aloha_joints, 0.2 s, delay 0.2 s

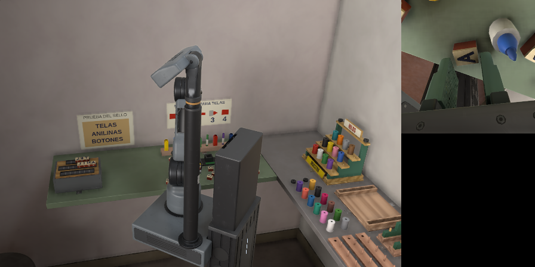R joints 65 17 146 0 18 -53, 172 -234 29, 0 1 -100, -20 -98 -1, 30. Torso joints 526. Base. Camera -564 1139 1095, 39 -79 -47, -89 -45 3
[1.127, 0.303, 2.540, 0.005, 0.312, -0.927, 0.32, 0.526, 0.000, 0.000, 0.000]

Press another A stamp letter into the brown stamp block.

[1.130, 0.343, 2.535, 0.005, 0.276, -0.935, 0.00, 0.526, 0.000, 0.000, 0.000]
